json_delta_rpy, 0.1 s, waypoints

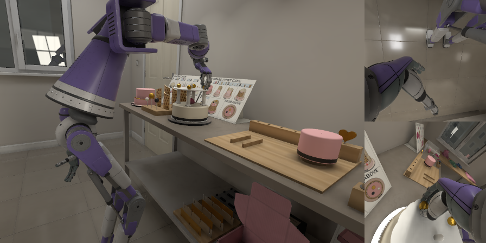R 540 -11 1012, -1 0 -100, -12 -99 0, 17, tips 12 31 124, 24 62 125, 7 63 125, -10 43 56. L -191 225 534, -69 -61 -40, -40 -14 91, 96, tips 15 12 123, 21 -106 124, 4 -106 125, -13 -107 122. Base. Camera -232 -890 1079, 56 79 -24, 82 -57 6

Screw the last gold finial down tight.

{"right": {"position": {"x": -0.2, "y": -1.4, "z": 0.2}, "rotation": {"roll": 0.1, "pitch": -0.5, "yaw": -3.1}, "grip": 0.01, "thumb": {"thumb_x": 4.7, "thumb_y": 16.2, "thumb_z": -4.5}, "index": {"index_x": -1.9, "index_y": -6.8, "index_z": -2.1}, "middle": {"middle_x": -1.0, "middle_y": -5.9, "middle_z": -2.0}, "ring": {"ring_x": 0.1, "ring_y": -1.2, "ring_z": 1.0}}, "left": {"position": {"x": 0.2, "y": 0.2, "z": -0.6}, "rotation": {"roll": 0.0, "pitch": -0.5, "yaw": -0.1}}, "base": {"forward": 0.3, "left": 0.0, "turn_left": 0.0}}
